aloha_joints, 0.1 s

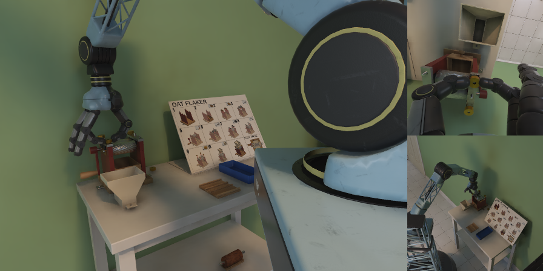R joints 49 39 10 92 -8 50 -82, 597 -490 963, 0 0 -100, 70 71 0, 16, tips 0 -22 157, 30 99 175, 0 17 159, -30 99 174. Torso joints 506. Base. Camera 216 295 1155, 9 -97 -22, -100 -9 -4
[0.860, 0.686, 0.172, 1.599, -0.139, 0.866, -1.431, 0.11, 0.000, -0.022, 0.157, 0.030, 0.099, 0.175, 0.000, 0.017, 0.159, -0.030, 0.099, 0.174, 0.506, 0.000, 0.000, 0.000]

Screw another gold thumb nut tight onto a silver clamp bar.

[0.811, 0.680, 0.102, 1.603, -0.082, 0.860, -1.193, 0.01, 0.000, -0.006, 0.148, 0.030, 0.098, 0.175, 0.000, -0.009, 0.143, -0.030, 0.094, 0.176, 0.506, 0.000, 0.000, 0.000]
